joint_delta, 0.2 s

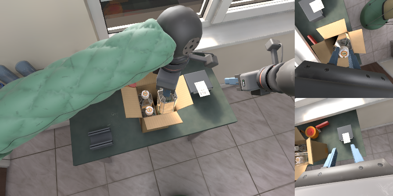R joints 83 55 -80 130 -120 88 -106, 695 -195 330, 50 0 -87, -1 -100 0, 44. L joints 96 35 -88 109 99 -91 -50, 705 45 367, -5 -5 -100, -83 56 2, 28. Torso joints 701. Base. Camera 506 178 805, 38 -13 -91, -27 -96 3

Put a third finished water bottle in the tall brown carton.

R498500498500496498501500 L478498483511465518510472 T504 B500500500
